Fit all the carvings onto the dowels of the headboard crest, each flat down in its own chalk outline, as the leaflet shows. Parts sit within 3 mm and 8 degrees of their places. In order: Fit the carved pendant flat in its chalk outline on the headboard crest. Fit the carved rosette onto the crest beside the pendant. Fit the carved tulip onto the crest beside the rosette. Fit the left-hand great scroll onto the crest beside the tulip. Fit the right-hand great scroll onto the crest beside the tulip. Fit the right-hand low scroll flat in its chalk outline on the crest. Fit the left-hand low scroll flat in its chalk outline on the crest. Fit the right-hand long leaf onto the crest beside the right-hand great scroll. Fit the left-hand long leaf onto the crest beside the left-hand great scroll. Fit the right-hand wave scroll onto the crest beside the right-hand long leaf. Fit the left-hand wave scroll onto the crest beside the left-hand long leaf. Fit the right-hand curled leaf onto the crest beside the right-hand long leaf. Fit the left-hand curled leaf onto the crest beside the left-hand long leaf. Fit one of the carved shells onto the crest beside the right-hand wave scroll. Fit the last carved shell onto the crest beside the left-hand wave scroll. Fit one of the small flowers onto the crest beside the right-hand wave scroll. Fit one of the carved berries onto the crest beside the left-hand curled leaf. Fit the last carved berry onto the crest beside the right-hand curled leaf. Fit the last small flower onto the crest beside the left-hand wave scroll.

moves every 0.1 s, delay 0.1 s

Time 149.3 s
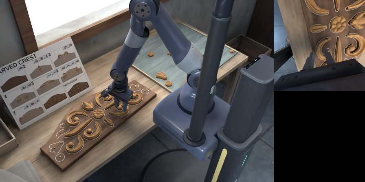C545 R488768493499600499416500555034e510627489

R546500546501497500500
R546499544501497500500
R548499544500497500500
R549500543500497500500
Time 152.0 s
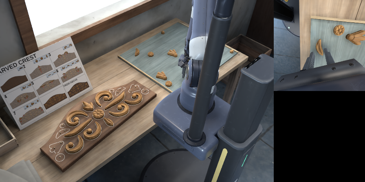C545 R569773549500600500408500539034e569630537

R500509499
R500516498
R500518498
R500516499
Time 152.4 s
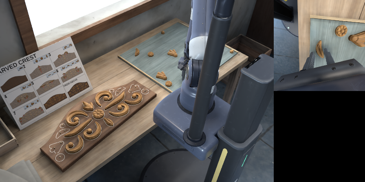C545 R569779549500600500408500539034e569635543

R500512500
R500506500
R500502500
hold
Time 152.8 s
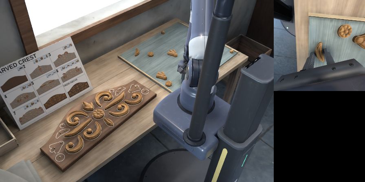C545 R569782549500600500408500539034e569639546

R500500500500500500466
hold
hold
hold
hold
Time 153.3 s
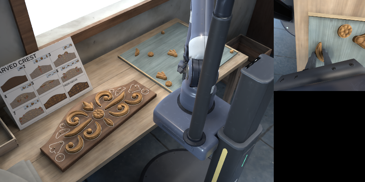C545 R569782549500600500408500539024e569639546

hold
R500492499
R500484499
R499475499
R496470498500501500500
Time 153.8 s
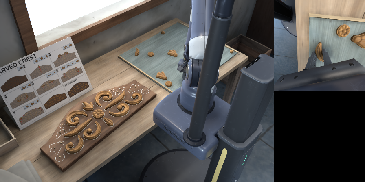C545 R569778549500600500408500539023e568633540

R484474496500504500500
R470481494500509500500
R456490491500518500500
R448497490500526501500
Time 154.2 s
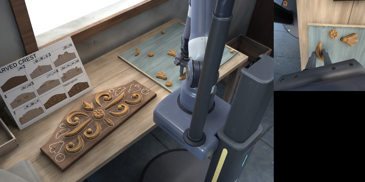C545 R559768547501600500413500549023e559625531

R449500489500532501500
R452500490500535500500
R457500491500536500500
R460500492500537501500
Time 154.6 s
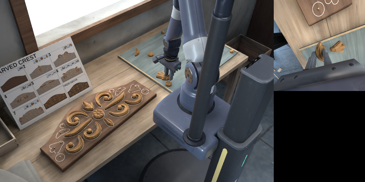C545 R538767542501600500445500584023e543626526

R464500492500536501500
R466500493500536501500
R468500494500536501500
R469500494500536501500
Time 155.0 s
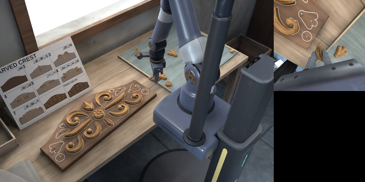C545 R522768539500600500497500600023e533627522

R471499494500536500500
R471499494500537500500
R473500494499537500500
R474500494500537501500
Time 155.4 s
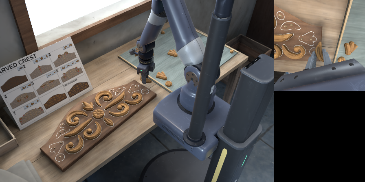C545 R509767536501600500550499587023e525628518

R474499495500536501500
R474499495500536500500
R476499495500536500500
R476499495500536501500
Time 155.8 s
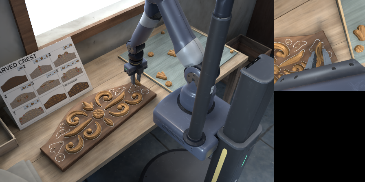C545 R499768534501600500584500554023e521629515

R477500495500536501500
R478500495500537500500
R478501495500536500500
R479504496500535500500
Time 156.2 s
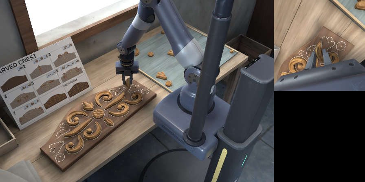C545 R487768531500600500600500495023e515632512

R481508496500532500500
R484509497500528501500
R490508498500519501500
R496506499500509500500
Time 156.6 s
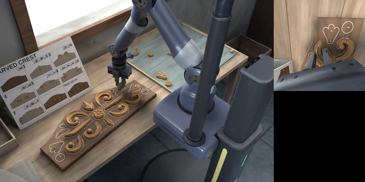C545 R479771529500600500588500452023e510636511

R499503499500503500500
hold
R501499500
hold
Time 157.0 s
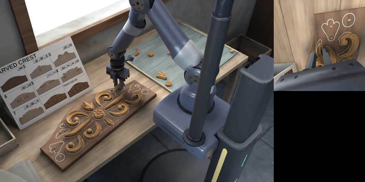C545 R478773529500600500586500448023e509637511

hold
hold
R502499500
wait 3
R501501499
R501503499501500500500
R501504499
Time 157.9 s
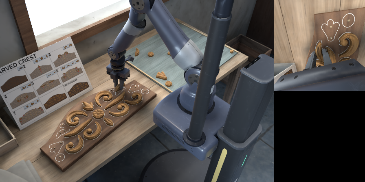C545 R478773529500600500586500448023e509637511

R501505499
R501505500
R501505500
R501505500
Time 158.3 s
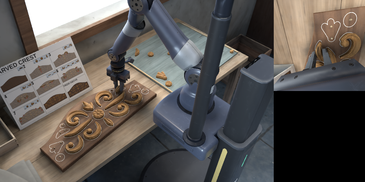C545 R478776529500600500586500448023e507639512

R500505500
R500505500
R501505500
R501504500501500501500
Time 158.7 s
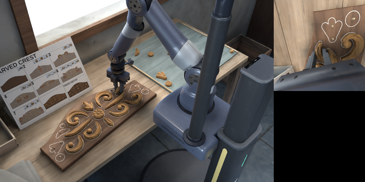C545 R478778529500600500586500448023e506641513

R501502500
hold
hold
R501500500
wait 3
R501499500
hold
hold
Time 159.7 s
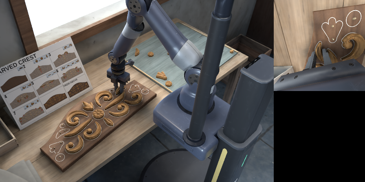C545 R478778529499600501586501448023e506641513

hold
R501500500500500500510
R501500500500500500505
hold
hold
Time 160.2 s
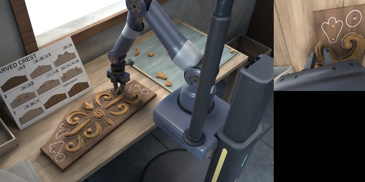C545 R478778529499600501586501448028e506641513

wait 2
R501495500
R501489500
R501482501
R502478504500500500506
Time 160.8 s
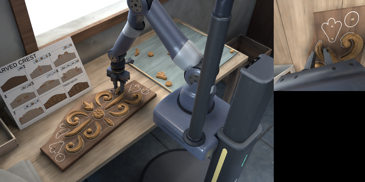C545 R478774529499600501586501448028e508638511

R506480516499498500500
R510485530499496500500
R513492545500495500500
R515497555500493500500
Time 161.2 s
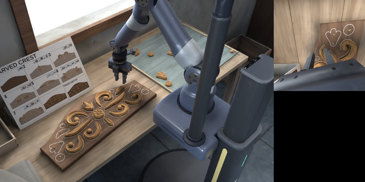C545 R481768542499600501588501453034e515635516

R517500560500493500500
R518500561500493500500
R518499560500492500500
R518499560501492500500
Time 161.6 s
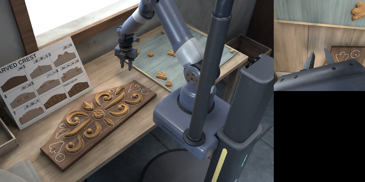C545 R488768568499600500593501463034e521640530

R517499560501493500500
R517499561500493499500
R517502560500492500500
R517505558501492500500
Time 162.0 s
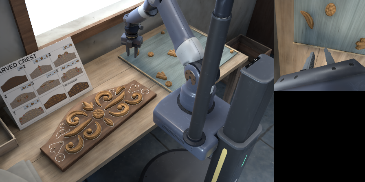C545 R495768595500600499597500474034e527650543

R516507553501494500500
R513508544500495500500
R509508529501496500500
R505506515501498500500
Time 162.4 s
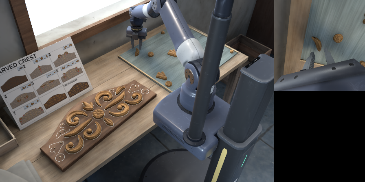C545 R500772614500600499598500482034e530663552

R501502506
hold
R500499499
hold
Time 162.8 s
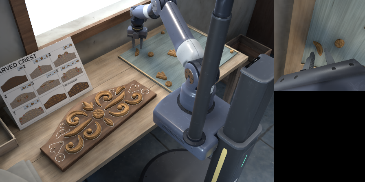C545 R500773616500600500598500482034e531665553

hold
hold
R500499499
hold
R500499499
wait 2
R501510500
R501519501501501500500
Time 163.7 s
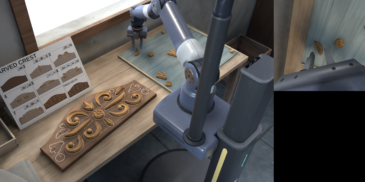C545 R500773616500600500598500482034e530666554

R501521501
R501516499
R501511499
R500506500
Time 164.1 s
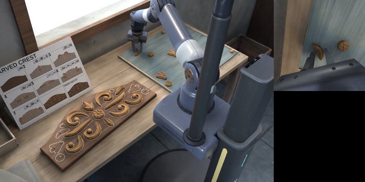C545 R501782616500600501598500482034e530671555

R500502500
hold
R501500499500500500466
hold
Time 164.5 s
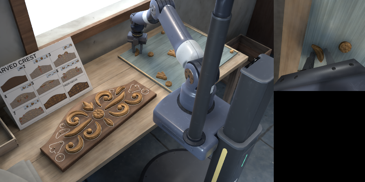C545 R500783616500600501598500482034e530672555

hold
hold
hold
hold
R500491499
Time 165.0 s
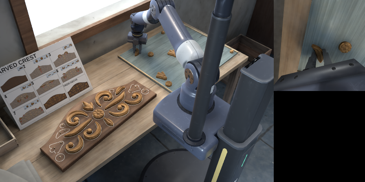C545 R500783616500600501598500482023e530672555

R500483499
R500475498
R499470495500498500500
R492472484500493500500
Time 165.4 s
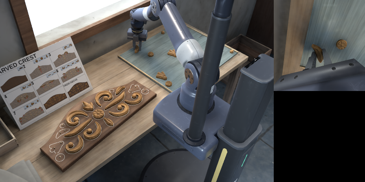C545 R500773615500600501598500483023e530664553

R485480471500487500500
R477490457500481500500
R472496447499476500500
R471499442499475500500
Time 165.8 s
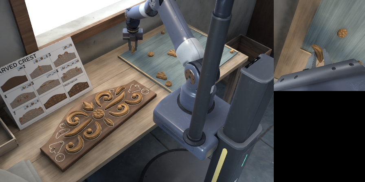C545 R491768598500600501600500510023e525653544

R471500442500475500500
R472500442500475500500
R471500441499474500500
R471499442499475500500
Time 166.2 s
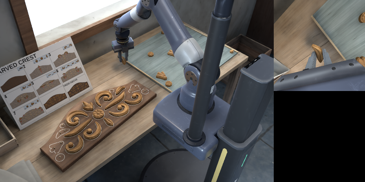C545 R478768572500600501588500547023e516645531

R472499442499475501500
R472499442499475501500
R472499442500475500500
R472499442500475500500
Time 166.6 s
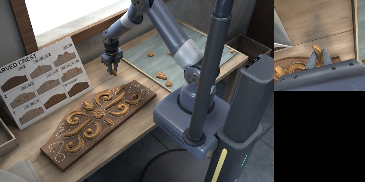C545 R466768547500600501564500577023e508641517

R472499443499475500500
R471499443499474500500
R470499442499474500500
R471499444500475501500
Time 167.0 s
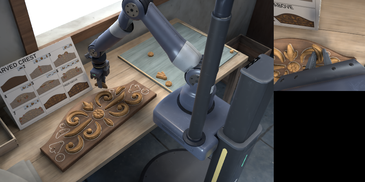C545 R453768521500600500530500595023e501641503

R471499444500475501500
R470499444499475500500
R469499444499475500500
R468499446500475500500
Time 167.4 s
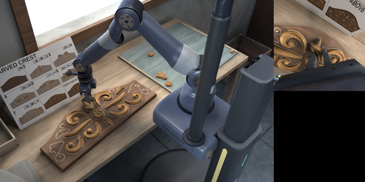C545 R440768496500600500492500600023e494644488

R467500445500475500500
R467502446499475501500
R467504447499475501500
R469507452500477500500
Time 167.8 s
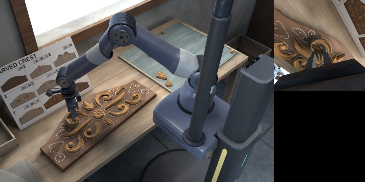C545 R425769472500600500455500589023e488652474

R473509460500481500500
R482508474499488501500
R491505487499494501500
R498502496
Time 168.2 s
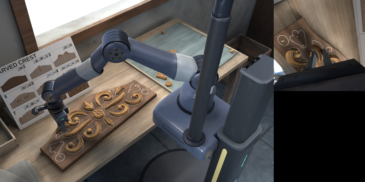C545 R417773459500600500438500578023e484661467

hold
R501499500500500500500
hold
hold
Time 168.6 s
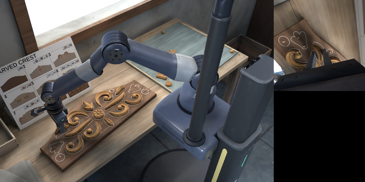C545 R417773459500600500437500578023e483662467

hold
hold
R502499501
R502499502
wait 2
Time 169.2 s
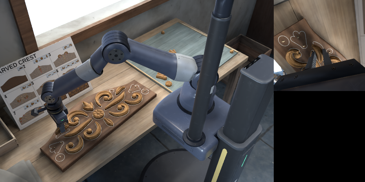C545 R417773460500600500437500578023e483662467

hold
R501500500
R501503500
R500505500500500501500
R500505501
R501504501
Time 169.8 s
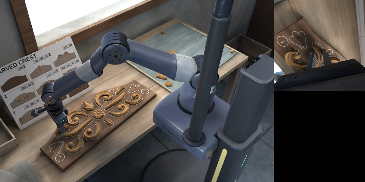C545 R417775460500600500437500578023e483663467

R501504500
R500504500
R501505500
R501505500
